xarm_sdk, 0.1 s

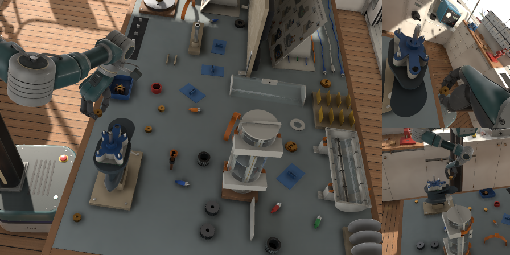R 415 -229 204, 1 -1 -100, -75 -66 0, 18, tips 16 32 123, 24 65 125, 6 66 124, -10 42 57, -22 41 51. Camera 596 -1042 1163, 9 62 -78, 100 -3 9
arm.set_servo_cartesian([414.6, -229.0, 204.1, -179.9, -0.7, -48.4])
arm.set_gripper_position(159)
arm.move_thumb(15.8, 32.4, 123.0)
arm.move_index(23.5, 65.1, 124.9)
arm.move_middle(5.9, 65.5, 124.5)
arm.move_ring(-9.8, 41.7, 56.7)
arm.move_little(-21.8, 41.3, 51.4)

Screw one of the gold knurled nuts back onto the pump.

arm.set_servo_cartesian([423.4, -259.7, 247.5, -180.4, -0.7, -52.9])
arm.set_gripper_position(28)
arm.move_thumb(16.9, 44.7, 119.2)
arm.move_index(22.6, 58.5, 123.3)
arm.move_middle(5.8, 59.9, 122.1)
arm.move_ring(-9.8, 42.6, 55.8)
arm.move_little(-21.6, 41.8, 50.9)
